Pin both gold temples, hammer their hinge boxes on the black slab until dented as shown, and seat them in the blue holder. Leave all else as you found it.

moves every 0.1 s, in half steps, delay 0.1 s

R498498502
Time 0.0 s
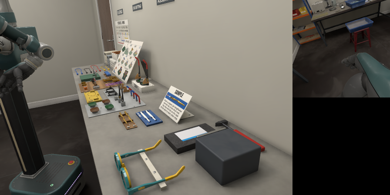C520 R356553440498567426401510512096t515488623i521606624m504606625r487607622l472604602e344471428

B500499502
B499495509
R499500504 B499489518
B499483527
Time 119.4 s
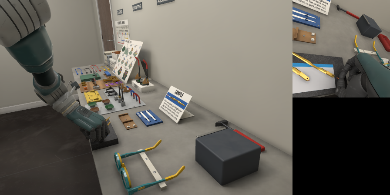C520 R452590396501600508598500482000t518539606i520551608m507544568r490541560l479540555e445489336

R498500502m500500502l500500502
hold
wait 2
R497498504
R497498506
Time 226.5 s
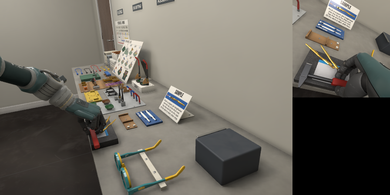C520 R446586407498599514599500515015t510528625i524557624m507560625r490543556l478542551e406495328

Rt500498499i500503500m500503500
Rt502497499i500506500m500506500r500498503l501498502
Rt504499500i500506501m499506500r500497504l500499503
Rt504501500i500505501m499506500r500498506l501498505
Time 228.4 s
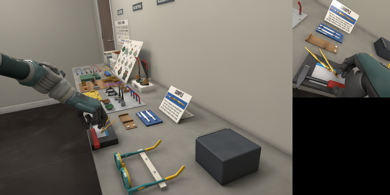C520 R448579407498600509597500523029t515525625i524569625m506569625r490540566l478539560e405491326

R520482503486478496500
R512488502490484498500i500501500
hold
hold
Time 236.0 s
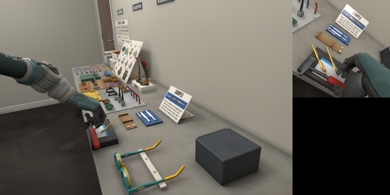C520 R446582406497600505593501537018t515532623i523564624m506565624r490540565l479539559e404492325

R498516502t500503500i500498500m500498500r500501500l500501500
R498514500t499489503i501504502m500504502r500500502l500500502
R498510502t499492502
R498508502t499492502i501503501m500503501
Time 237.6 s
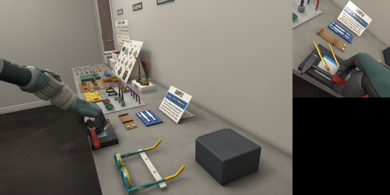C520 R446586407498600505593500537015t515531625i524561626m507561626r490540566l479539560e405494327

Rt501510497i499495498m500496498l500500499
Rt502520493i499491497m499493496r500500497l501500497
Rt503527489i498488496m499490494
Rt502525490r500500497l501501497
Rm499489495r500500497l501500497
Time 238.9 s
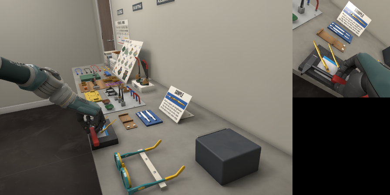C520 R445582406497600505593501537012t515534624i524560625m506561625r490541557l479541552e404492325

R500440502e488470484
R498444502r500501499l500501499
R498458502
R498476502
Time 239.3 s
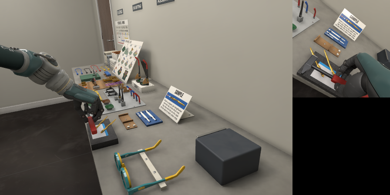C520 R445572406497600505593500537012t515534624i524560625m506561625r490542556l478542551e401487323

hold
hold
hold
R496496501499508508500
R493494503497518518500
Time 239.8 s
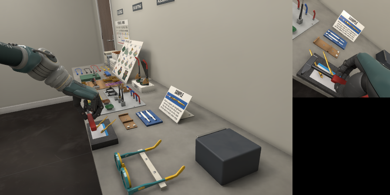C520 R445571406497600505593501536012t515534624i524560625m506561625r490542556l478542551e402487323

R491492503494526525500
R490492502493532531500
R488492502492536535500
R486492502492536537500
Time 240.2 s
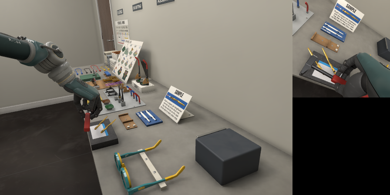C520 R443569407478597504596521517012t515534624i524560625m506561625r490542556l478542551e406487327

R488494500494536536500
R488494500498536536500
R486498498503536535500
R486498498507534535500e505494505
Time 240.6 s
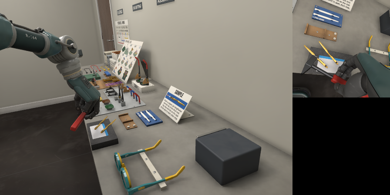C520 R440568407455589511588546491012t515534624i524560625m506561625r490542556l478542551e410487330

R486502498507534535500
R488500498509536536500
R484502498511536534500
R485500496513536532500
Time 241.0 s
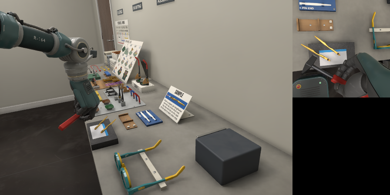C520 R437568407439573530569568474012t515534624i524560625m506561625r490542556l478542551e410487330

R485502496515536531500
R483502495519536531500
R483502495522536530500
R483500495522536528500
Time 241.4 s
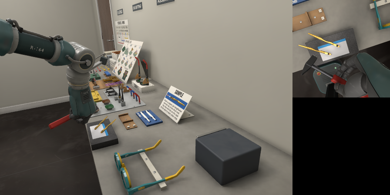C520 R434568406436553555543585469012t515534624i524560625m506561625r490542556l478542551e406488327

R480502497524536526500
R480502499527536524500
R480500499529536523500
R480500499531536521500
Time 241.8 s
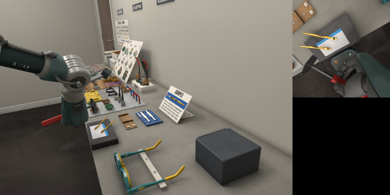C520 R431568407445529578519596477012t515534624i524560625m506561625r490542556l478542551e400489322

R478500497531536519500
R478500497530534517500
R482500499526530514500
R486500502520522511500
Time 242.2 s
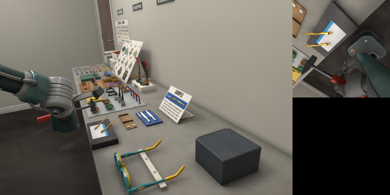C520 R428567406465504594503600496012t515534624i524560625m506561625r490542556l478542551e394489318

R492498501511512506500
R496498501
hold
Rt502523491i498487495m500489495r500501500
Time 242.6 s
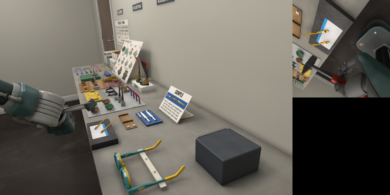C520 R427567406472496596499600504012t515534624i524560625m506561625r490542556l478542551e393489317

R498516502498500502500
R499604504486502502500
R497668506477502503500
R493548503494502501500
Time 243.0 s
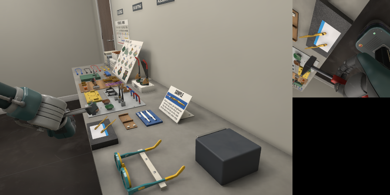C520 R427581407473502596498600497012t514534624i524560625m507561625r490543556l478542551e399498323

R496376497512502498500t506523491m499487494
R495350493515500494500
R490430496
hold
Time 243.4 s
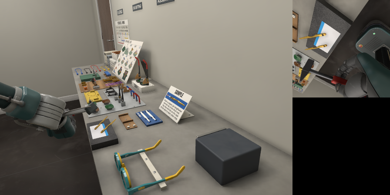C520 R426567406473498596500600502012t513534624i524559625m507562625r490543556l478542551e392489317

R503500505
R499512504500500502500
R499596506490500502500
R499674508479498505500e557586560
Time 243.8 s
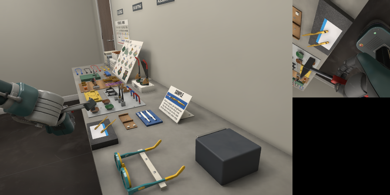C520 R427570406473498596499600502012t514534624i524559625m507561625r490543556l478542551e395493319

R499560506493498503500e527528524
R500380498515500496500t507524491
R495346491517502495500
R488426496509500497500
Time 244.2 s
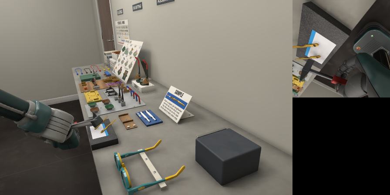C520 R428571407473498596499600502012t514534624i524559625m507561625r490543556l478542551e393490317

hold
hold
hold
hold
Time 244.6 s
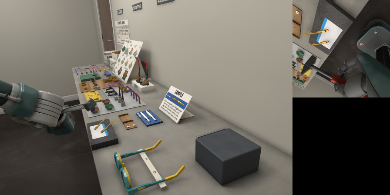C520 R427567407473496596499600504012t516534624i524560625m507560625r490543556l478542551e393489317

R499604504486500502500
R501678506475500502500
R497554504492500501500
R497374495515502496500
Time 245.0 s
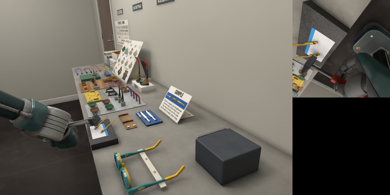C520 R428589407472504596498600495012t511534624i524558624m507563626r490543556l478542551e399499323

R493352493517502497500
R490434498
R500490502502498500500
hold
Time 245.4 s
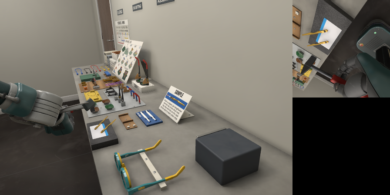C520 R427567406473497596499600503012t516534624i524560625m507560625r490543556l478542551e392489317

hold
R497608506486500502500e539546534
R497680508475502504500e561582560
R497552504494500501500
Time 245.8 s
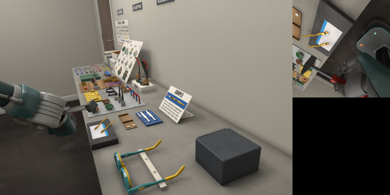C520 R427581407473502596498600497012t516534624i524560625m507560625r490543556l478542551e399498323

R499370496517502497500
R495350493519502495500
R490434496
hold
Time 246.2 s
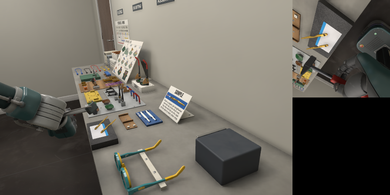C520 R427567406474496596500600504012t516534624i524560625m507560625r490543556l478542551e392489317

hold
hold
hold
B500498502
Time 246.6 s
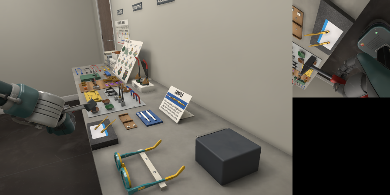C520 R428567406474495596499600505012t516534624i524560625m507560625r490543556l478542551e393489317

R496498501 B500494507
B500487514
B501481522
B501474529
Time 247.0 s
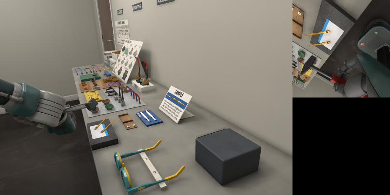C520 R429567406471496596499600504012t516534624i524560625m507560625r490543556l478542551e398489316

B501469535
Rt503524491m499489495 B501464541
B502460546
B502456550
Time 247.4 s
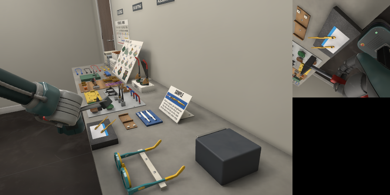C520 R436567405461495592499600504012t516534624i524560625m507560625r490543556l478542551e416489312

B503454553
B503452555
B503452556
B503452556
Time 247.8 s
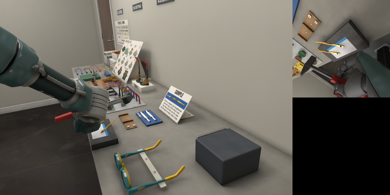C520 R446567406447495585498600504012t516534624i524560625m506560625r490543556l478542551e442489311

B503453555
B502454553
B502457550
Rt502524491 B502460545
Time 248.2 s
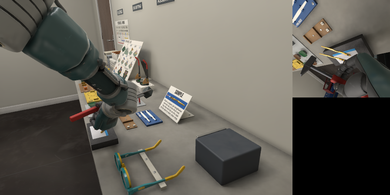C520 R456567409434495575497600504012t516534624i524560625m506560625r490543556l478542551e466489314

B502465540
B501470535
B501475529
B500481521
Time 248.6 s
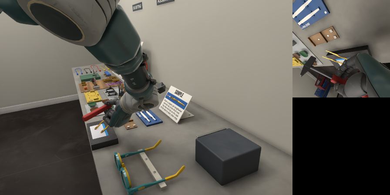C520 R463567412426495567497600504012t515534624i524559625m506561625r490543556l478542551e483489318

B500488514
hold
hold
hold
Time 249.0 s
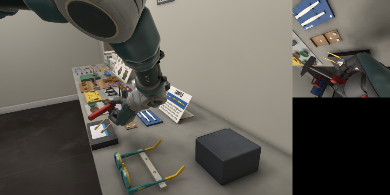C520 R465567413424495565497600503012t515534624i524559625m506561625r490543556l478542551e486489319

hold
hold
R519494495495494491500
R541488494489488482500
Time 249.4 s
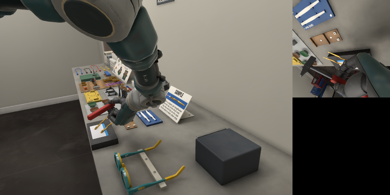C520 R465567412424496564497600503012t515534624i524559625m506561625r490543556l478542551e486489319

R566480490484480471500
R581476488479476466500
R591476488478474462500
R591478490478474460500
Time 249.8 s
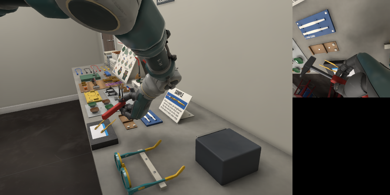C520 R480564410417520552518598492012t515534624i524559625m506561625r490543556l478542551e487487321

R589480490482474459500
R589484488484474459500
R587486487486474457500
R585488489488474458500
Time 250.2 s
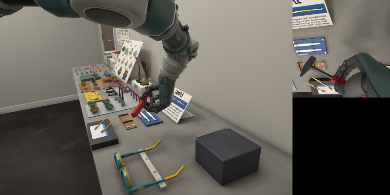C520 R500562407419550532548587485012t515534624i524559625m506561625r490543556l478542551e489486325

R585490489491472456500
R585494489493472456500
R583498487495474455500
R583500485497474455500e505492509
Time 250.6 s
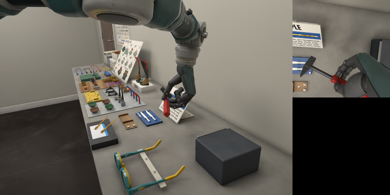C520 R519561403434574514574567492012t515534624i524559625m506561625r490543556l478542551e490486328

R583502487499472455500
R583506487501472456500
R581520484503474454500
R582532482507474455500
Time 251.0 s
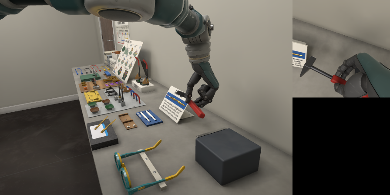C520 R538563400459591503591540507012t515534624i524559625m506561625r490543556l478542551e490486328

R582542482509474455500
R580544482511474457500
R565538486510478463500
R548528489506484473500
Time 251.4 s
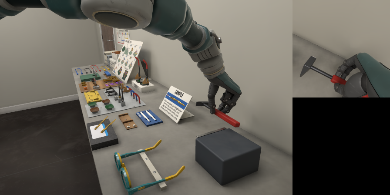C520 R557572397488599504596510526012t515533624i524559625m506561625r490543556l478542551e490488328

R523514494504490485500
R506504499
hold
R496498499500500498500
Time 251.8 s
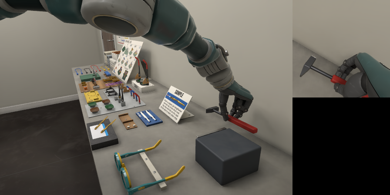C520 R562575396497600506595501532012t515533624i524559625m506560625r490543556l478542551e490489328

hold
hold
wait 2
R494496501
hold
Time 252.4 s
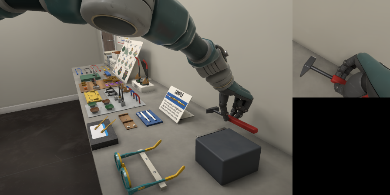C520 R562575396498600506595500532012t515533624i524559625m506560625r490543556l478542551e490489328

R494496499
hold
hold
hold
R502508502502502500500
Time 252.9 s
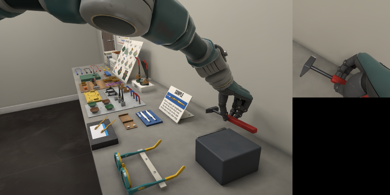C520 R562575396498600506595500532012t515533624i524559625m506560625r490543556l478542551e490489328

R510522504504504501500
R518536503504504501500
R522542503506504499500
R520542503506504499500
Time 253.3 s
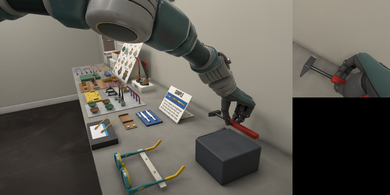C520 R566582397498600509596500529012t515533624i524559625m506560625r490543556l478542551e491493333

R512536502
R506528501e503518531
R500524500
R498516502t502524490i498489496
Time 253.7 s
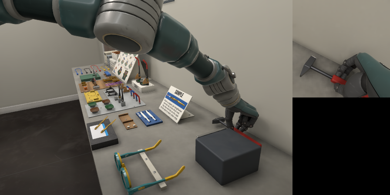C520 R568589397498599511596499528012t515533624i524559625m506560625r490543556l478542551e491497339

R496514499
R496508499
R494504499500502500500
hold
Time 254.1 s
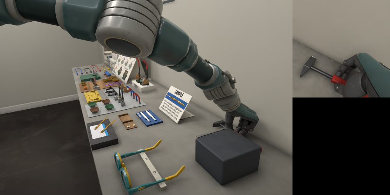C520 R569591397498599511596499528012t515534624i524559625m506561625r490543556l478542551e491499340

hold
Rt501518493i498491497m499492496
R494500499t500506498i499497499m500497499
Rt500499500i500501500m500501500
Rt500499500
Rt500499500i500502500m500502500
